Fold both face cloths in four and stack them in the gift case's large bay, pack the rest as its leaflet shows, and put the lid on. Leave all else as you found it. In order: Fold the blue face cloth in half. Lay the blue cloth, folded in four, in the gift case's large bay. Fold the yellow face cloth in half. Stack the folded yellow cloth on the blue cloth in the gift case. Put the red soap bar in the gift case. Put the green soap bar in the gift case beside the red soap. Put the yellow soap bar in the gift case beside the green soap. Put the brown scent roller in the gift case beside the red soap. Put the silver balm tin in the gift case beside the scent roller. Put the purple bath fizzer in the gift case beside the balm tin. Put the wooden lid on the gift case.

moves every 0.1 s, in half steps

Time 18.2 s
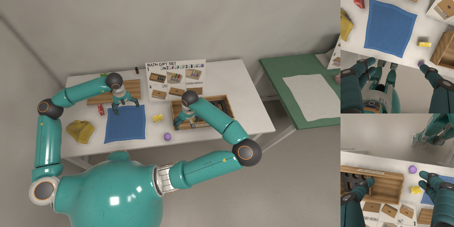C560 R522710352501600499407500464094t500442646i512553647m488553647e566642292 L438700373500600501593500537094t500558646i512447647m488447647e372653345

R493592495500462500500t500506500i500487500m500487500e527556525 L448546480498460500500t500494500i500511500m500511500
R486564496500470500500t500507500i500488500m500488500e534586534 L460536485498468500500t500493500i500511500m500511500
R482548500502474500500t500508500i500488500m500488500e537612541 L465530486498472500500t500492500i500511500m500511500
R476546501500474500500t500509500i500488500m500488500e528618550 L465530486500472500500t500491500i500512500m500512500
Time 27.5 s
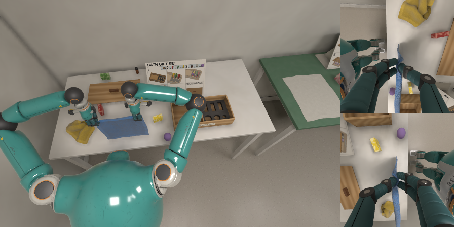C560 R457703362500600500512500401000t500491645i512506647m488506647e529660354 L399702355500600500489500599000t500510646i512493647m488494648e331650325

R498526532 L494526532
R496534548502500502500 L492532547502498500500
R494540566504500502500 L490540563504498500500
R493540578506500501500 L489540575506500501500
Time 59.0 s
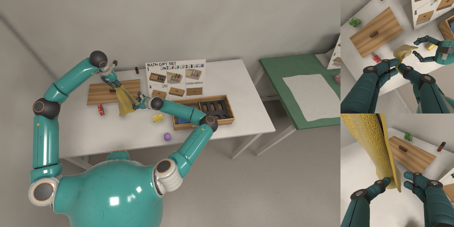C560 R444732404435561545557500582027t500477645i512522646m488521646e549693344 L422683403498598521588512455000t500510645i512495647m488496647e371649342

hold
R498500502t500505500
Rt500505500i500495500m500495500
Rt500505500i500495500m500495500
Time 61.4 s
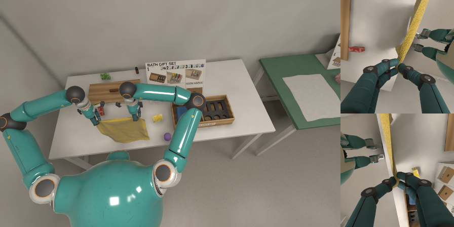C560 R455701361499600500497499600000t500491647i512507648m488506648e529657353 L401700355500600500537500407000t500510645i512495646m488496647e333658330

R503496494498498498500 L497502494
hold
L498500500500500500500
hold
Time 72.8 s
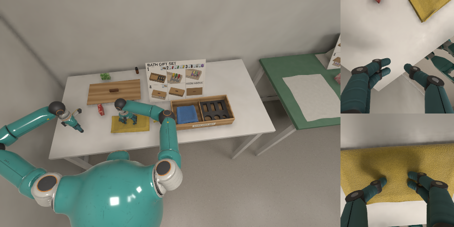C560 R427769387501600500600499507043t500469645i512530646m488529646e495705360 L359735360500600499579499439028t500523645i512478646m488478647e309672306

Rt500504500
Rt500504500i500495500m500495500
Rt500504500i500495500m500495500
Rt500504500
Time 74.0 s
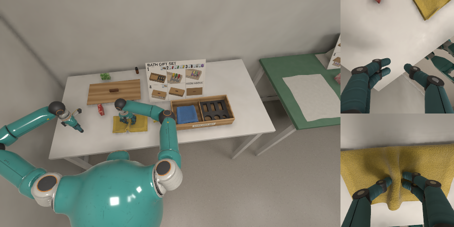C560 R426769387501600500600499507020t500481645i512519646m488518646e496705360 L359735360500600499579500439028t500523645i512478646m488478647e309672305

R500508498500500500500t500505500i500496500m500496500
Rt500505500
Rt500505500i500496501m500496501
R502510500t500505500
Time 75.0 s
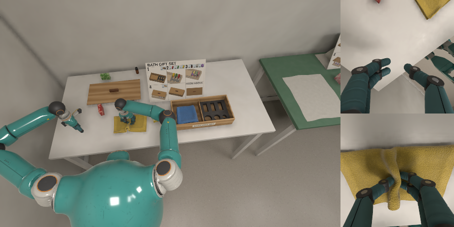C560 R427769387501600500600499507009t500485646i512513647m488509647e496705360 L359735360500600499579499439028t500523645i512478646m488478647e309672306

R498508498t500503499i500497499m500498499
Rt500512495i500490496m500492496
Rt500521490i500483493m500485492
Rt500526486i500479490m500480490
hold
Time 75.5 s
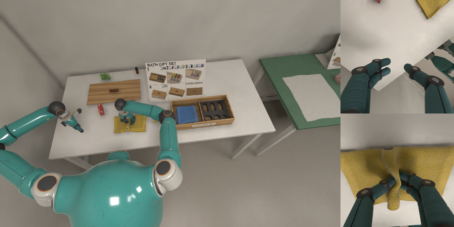C560 R427769387501600500600499507004t500488645i512509646m488509646e496705360 L359735360500600499579500439028t500523645i512478646m488478647e309672305

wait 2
R502492500
R504480500
R508460501
R512438499
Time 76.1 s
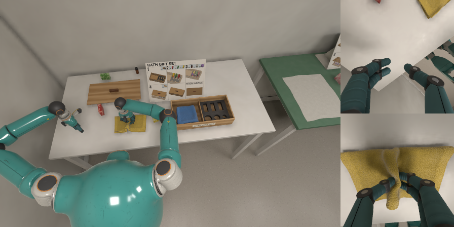C560 R427765387501600500600499507004t500488645i512509646m488509646e497703361 L359735360500600499579499439028t500523645i512478646m488478647e309672305

R516416500
R520406500
R528404503
R540406505498498500500
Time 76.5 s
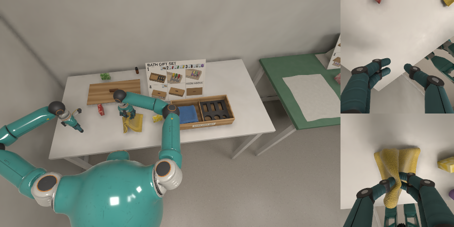C560 R432745387500600501600499507004t500488645i512509646m488509646e502693363 L359735360500600499579500439028t500523645i512478646m488478647e309671305

R550412506
R559416509500498500500e551448498
R569426510500498500500e559442493
R577436511
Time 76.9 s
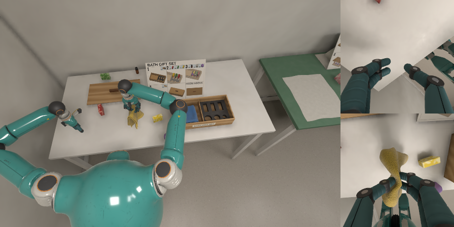C560 R444727389500600501600500508004t500488645i512509646m488508646e513682362 L359735360500600499579499439028t500523645i512478646m488478647e309672305

R587450513498496500500e571456480
R593464513e576458475
R599478514500498500500e576472469
R601492514500498500500
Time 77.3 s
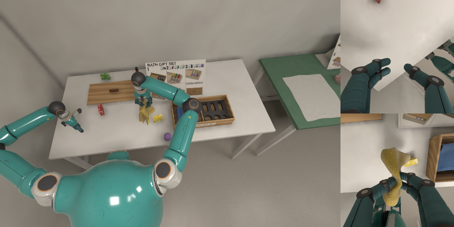C560 R464719392500600500599500510004t500488645i512509646m488508646e529674357 L359735360500600499579499439028t500523645i512478646m488478647e309672305

R597500514
R587508513498498500500
R567506510
R551506508500498498500
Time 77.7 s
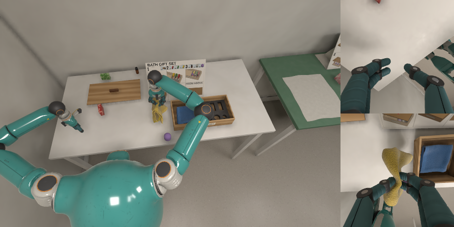C560 R481719394500600500599500512004t500488645i512509646m488508646e541674350 L359735360500600499579499439028t500523645i512478646m488478647e309671305

R528504505
R512504501
R504502500500500500500
hold
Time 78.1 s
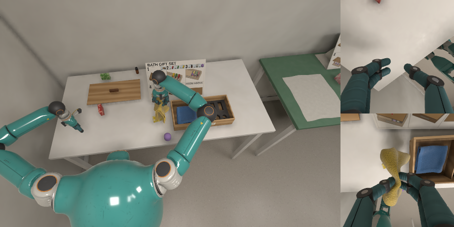C560 R486720395500600500599500512004t500488645i512509646m488508646e543674349 L359735360500600499579499439028t500523645i512478646m488478647e309671305

hold
hold
R512506503
R525512507
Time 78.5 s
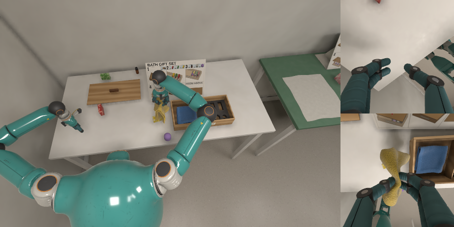C560 R487721395500600500599500512004t500488645i512509646m488508646e544674349 L359735360500600499579499439028t500523645i512478646m488478647e309671305

R547524514
R564534518
R578540522
R582542522
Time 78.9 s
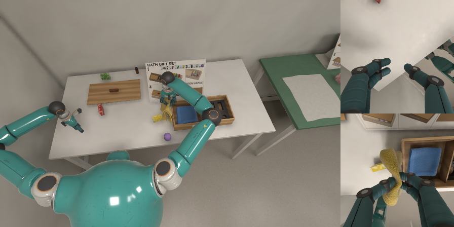C560 R500727399500600500599500512004t500488645i512509646m488508646e550676344 L359735360500600499579499439028t500523645i512478646m488478647e309671305

R580544522
R578544518
R575544513502500500500
R571544511
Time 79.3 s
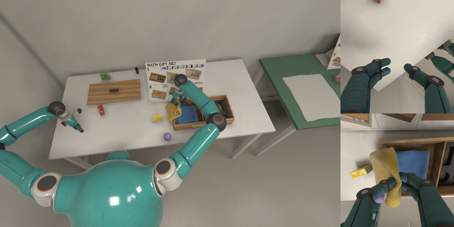C560 R516737402500600500599500512004t500488645i512509646m488508646e556679339 L359735360500600499579499439028t500523645i512478646m488478647e309671305

R569544508
R564544504
R560542501
R555540499
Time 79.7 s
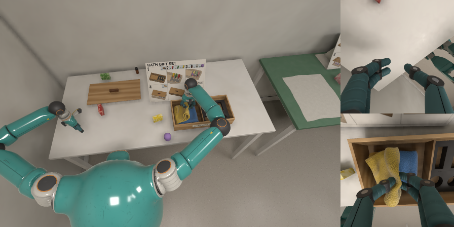C560 R531746403500600500599500512004t500488645i512509646m488508646e560682335 L359735360500600499579499439028t500523645i512478646m488478647e309671305

R549538496
R543538495
R534534498
R529532497
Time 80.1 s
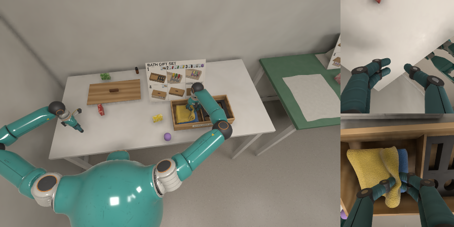C560 R540754403500600500599500512004t500488645i512509646m488508646e562684332 L359735360500600499579499439028t500523645i512478646m488478647e309671305

R518524498
R510514499
R504508500
hold
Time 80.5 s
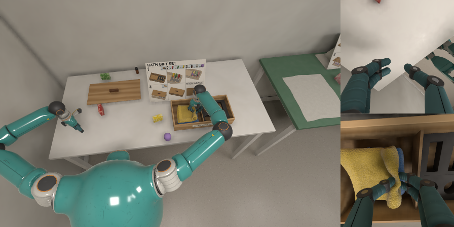C560 R543758402500600500599500513004t500488645i512509646m488508646e562686332 L359735360500600499579499439028t500523645i512478646m488478647e309671305

R500500500
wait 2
Rt500522488i500483492m500482491
Rt500513494i500492496m500491496
Rt500498499i500505500m500506499
Rt500489501i500513501m500513501
Rt500488501i500514501m500514501
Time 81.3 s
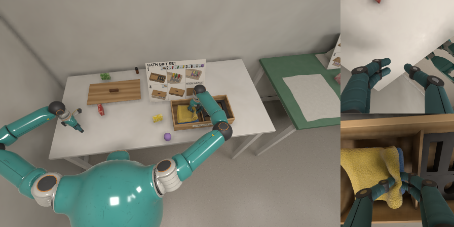C560 R543758402500600500599500512012t500485644i512514646m488513646e562686332 L359735360500600499579499439028t500523645i512478646m488478647e309671305

Rt500489501m500511501
Rt500496500i500504500m500505500
Rm500501500
R498500500t500501500
hold
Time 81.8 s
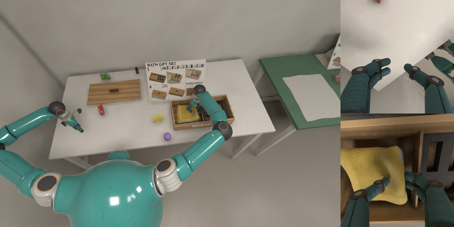C560 R543758402500600500599500513030t500475645i512523647m488523647e562686332 L359735360500600499579499439028t500523645i512478646m488478647e309671305

R496500500
R496500500
R496500500
R496498500
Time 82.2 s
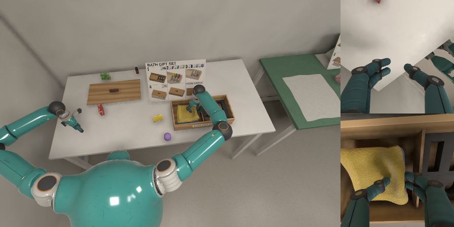C560 R542758402500600500599500512030t500476645i512523647m488523647e562686332 L359735360500600499579499439028t500523645i512478646m488478647e309671305

R496494500
R498480500
R500458500
R498430502
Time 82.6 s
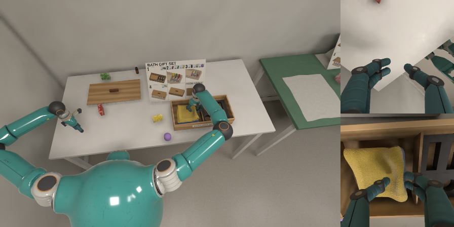C560 R541753402500600500599500513030t500476645i512523647m488523647e562684331 L359735360500600499579499439028t500523645i512478646m488478647e309671305

R494410503e498460502
R483408510e491462509
R468420516
R449448526
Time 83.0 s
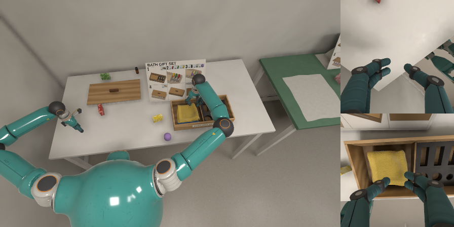C560 R538735404500600500599500512030t500476645i512523647m488523647e561677333 L359735360500600499579499439028t500523645i512478646m488478647e309672306

R440470531
R446490528
R464498518
R481500508
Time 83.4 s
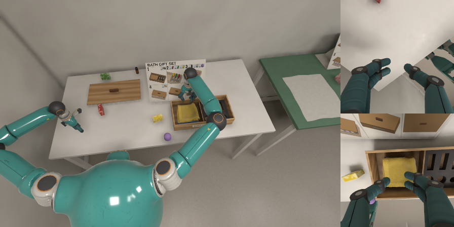C560 R527731410500600500599500512030t500476645i512523647m488523647e554677340 L359735360500600499579499439028t500523645i512478646m488478647e309672306

hold
hold
L503502510500494498500t500502500i500498500m500498500
L505502525502488496500t500509500i500491500m500491500
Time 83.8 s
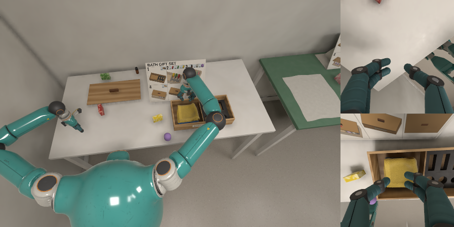C560 R526731410500600500599500512030t500476645i512523647m488523647e554677341 L359735361501600499580499440029t500523645i512478646m488478647e309672306

L509504543503480494500
L513506560501472490500
L517506579502460486500
L519508593502452484500
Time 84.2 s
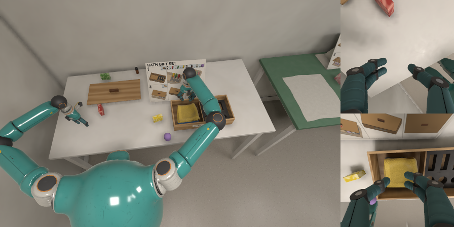C560 R526731410500600500599500512030t500476645i512523647m488523647e554677341 L362736373508600501590494458045t500532645i512469646m488469647e313675313

L522508599500450482500
L522510599500450482500
L520512599498450482500
L520516597496450481500
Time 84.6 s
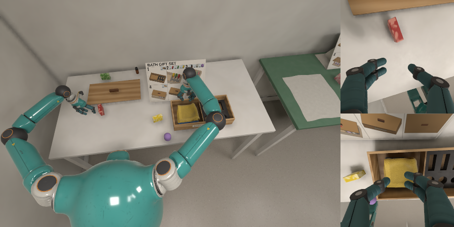C560 R526731410500600500599500512030t500476645i512523647m488523647e554677341 L366737395520598505598480494046t500532645i512469646m488469647e322681325

L518522583496456483500
L514528568496460483500
R500500500 L508530549497468488500
L506528533499476492500
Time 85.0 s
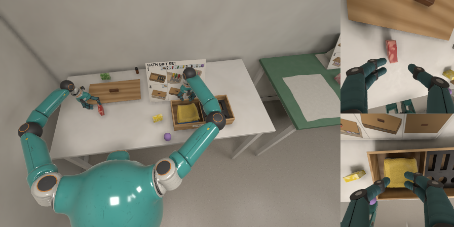C560 R526731410500600500599500512030t500476645i512523647m488523647e554677341 L370743410530595509592469523046t500532645i512469646m488469647e332686333

L504516517499486494500
L501508506
hold
hold
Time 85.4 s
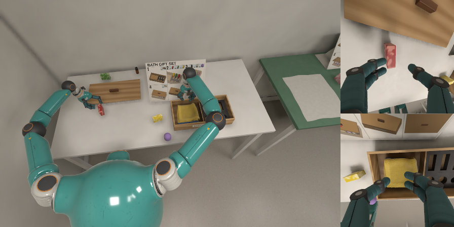C560 R526731410500600500599500512030t500476645i512523647m488523647e554677341 L371745412532594510590466529046t500532645i512469646m488469647e333688334

hold
L500508500500498500500
L500518502
L500530502502498500500
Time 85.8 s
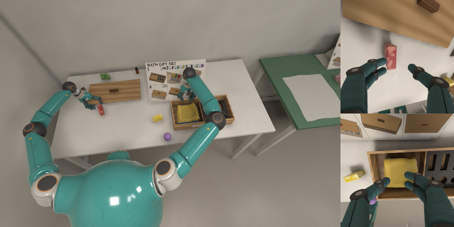C560 R526731410500600500599500512030t500476645i512523647m488523647e554677341 L371747413532594510589466529046t500532645i512469646m488469647e333689334

L500538504502498500500
L498542504
L500542502500498500500
L500538500
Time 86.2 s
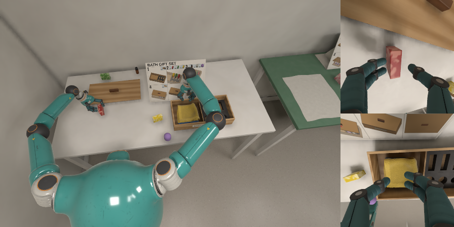C560 R526731410500600500599500512030t500476645i512523647m488523647e554677341 L370757413532594511589466531046t500532645i512469646m488469647e334693334

L500530500
L500520500
L500514500
hold
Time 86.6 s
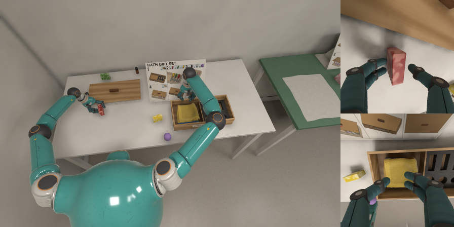C560 R526731410500600500599500512030t500476645i512523647m488523647e554677341 L370761413532594511589466531046t500532645i512469646m488469647e335696334

L500502500
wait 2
Lt500495500i500505500m500505500
L500500500
Lt500495500m500505500
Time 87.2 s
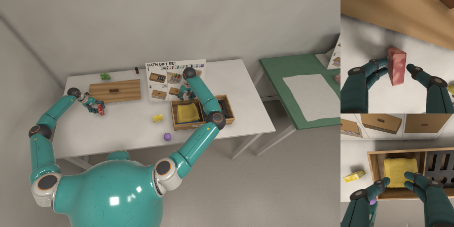C560 R526731410500600500599500512030t500476645i512523647m488523647e554677341 L370761413532594511589466531038t500528645i512473646m488473647e335696334

Lt500495500i500505500m500505500
Lt500495500i500505500m500505500
Lt500495500i500505500m500505500
Lt500495500i500505500m500505500
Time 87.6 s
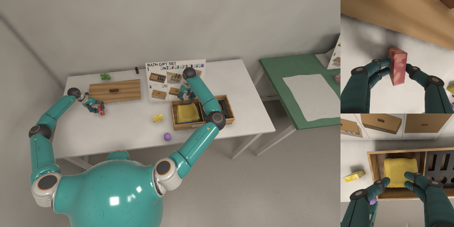C560 R526731410500600500599500512030t500476645i512523647m488523647e554677341 L370761413532594511589466531028t500523645i512478646m488478647e335696334

Lt500495500i500505500m500505500
Lt500501500i500501500m500501500
Lt500494498i500504499m500504499
Lt500488495i500508497m500509497
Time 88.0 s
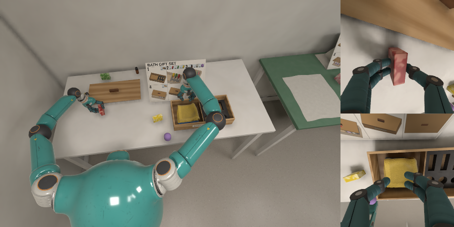C560 R526731410500600500599500512030t500476645i512523647m488523647e554677341 L370761413532594511589466531025t500522645i512479647m488479647e335696334

Lt500483494i500512496m500512496
hold
Li500513496m500513496
hold
Lm500513495
hold
L500494498
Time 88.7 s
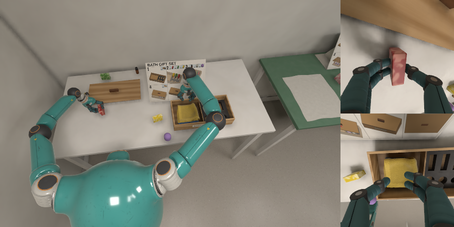C560 R526731410500600500599500512030t500476645i512523647m488523647e554677341 L370761413532594511589466531022t500519645i512480646m488480646e335696334

L502484496
L507466491
L514450482
L522438470e470460482
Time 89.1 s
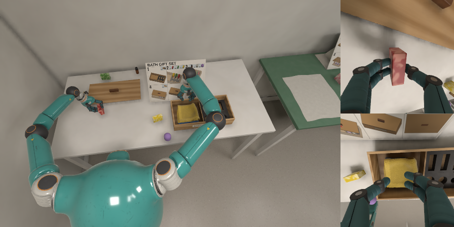C560 R526731410500600500599500512030t500476645i512523647m488523647e554677341 L371756412532594512589466531022t500519645i512480646m488480646e332693333

L532432455e464456478
L543434441e463458473
L551442430
L553450426
